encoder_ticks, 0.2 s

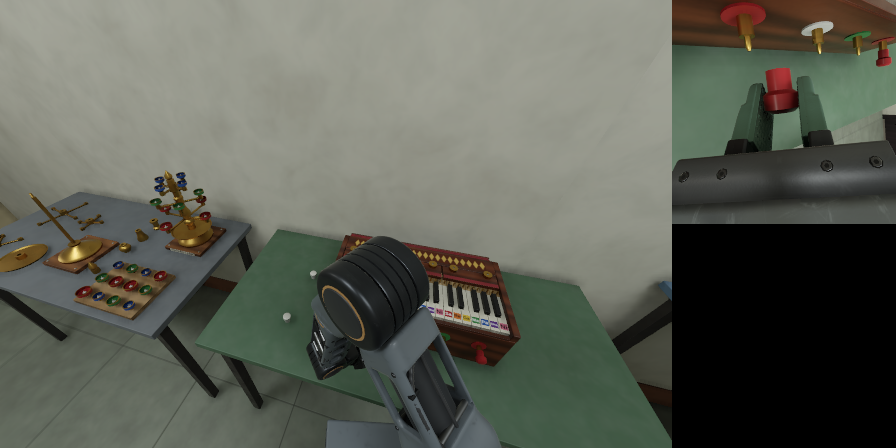R joints -44 33 138 -76 58 111, 361 79 129, 49 -67 -56, -15 -70 70, 25. Torso joints 472. Base. Camera 26 171 792, 78 4 -62, 5 -100 0
1545,2419,3613,1186,2703,3312,25,472,0,0,2048

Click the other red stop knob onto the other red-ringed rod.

1528,2547,3561,1157,2755,3356,0,472,0,0,2048
